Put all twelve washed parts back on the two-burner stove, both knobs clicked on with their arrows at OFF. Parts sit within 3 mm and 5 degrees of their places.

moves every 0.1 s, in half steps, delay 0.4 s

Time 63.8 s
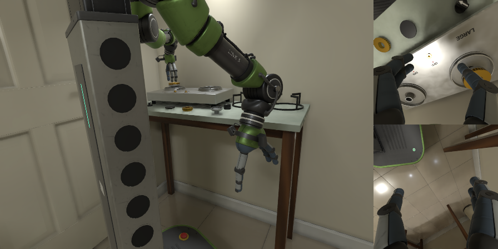C516 R545575383521597514580475554126t500425646i512574647m488574647e490459357 L475519567500600499463501593088t500553645i512448647m488448647e459464470

L495592432
L496578457
L498560474
L499538487
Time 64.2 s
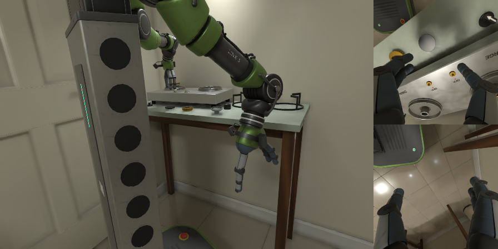C516 R545575383521597514580475554126t500425646i512574647m488574647e490459357 L473529548501600499463501593088t500553645i512448647m488448647e454463452

hold
hold
hold
hold
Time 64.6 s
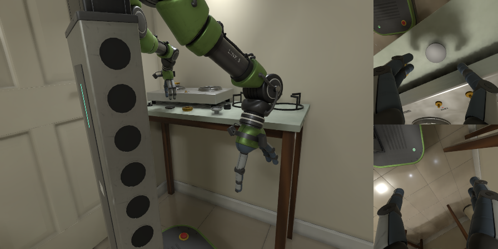C516 R544575383521597514580475554126t500425646i512574647m488574647e490459357 L473541541501600499463501593088t500553645i512448647m488448647e452463447

hold
hold
L501500501
L500500503
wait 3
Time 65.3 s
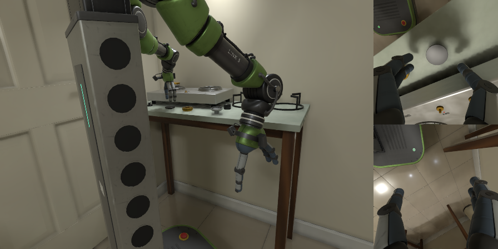C516 R544575383521597514580475554126t500425646i512574647m488574647e490459357 L473542541501600499463501593088t500553645i512448647m488448647e452463447

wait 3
L499516499497500500500t500494500i500505500m500505500
L497532500
L497550500t500494500i500505500m500505500
L497558500500502500500t500496500i500505500m500505500
L499552499t500495500
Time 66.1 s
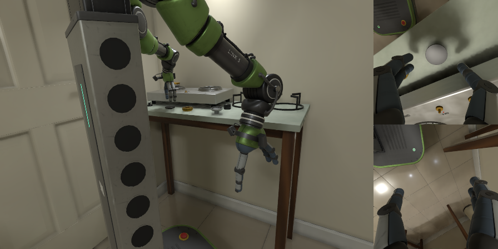C516 R544575383521597514580475554126t500425646i512574647m488574647e490459357 L473542541501600499463501593088t500553645i512448647m488448647e452463447

L499540499t500499500i500502500
L499524499
L499512499
hold
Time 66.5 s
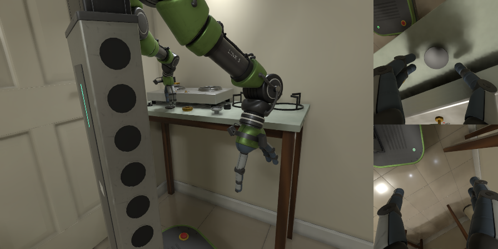C516 R545575383521597514580475554126t500425646i512574647m488574647e490459357 L473549541501600497464503593076t500547645i512454647m488453647e453463449

hold
hold
Lt500495500i500504500m500504500
Li500505500m500505500
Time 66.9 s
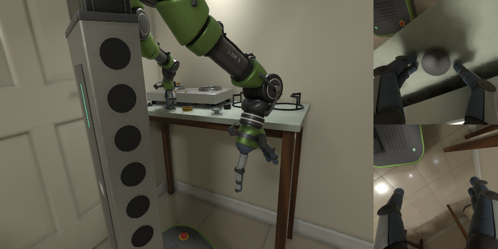C516 R545575383521597514580475554126t500425646i512574647m488574647e490459357 L473554541501600498464502593072t500545645i512456647m488456647e453463451

Lt500495500i500505500m500505500
Lt500495500i500505500m500505500
Lt500495500i500505500m500505500
Lt500495500i500505500m500505500
Lt500495500i500505500m500505500
Lt500495500i500505500m500505500
